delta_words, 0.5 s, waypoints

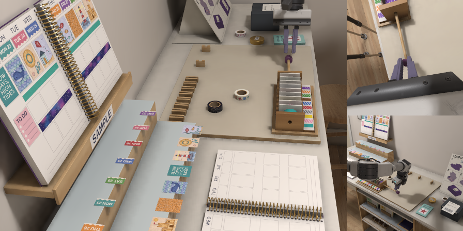R 319 571 1241, -8 93 -35, -98 0 21, 12. Camera 647, -4 53 84, 100 8 0

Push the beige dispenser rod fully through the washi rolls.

R right 5 down 29 away 27 tipright 1 close 4
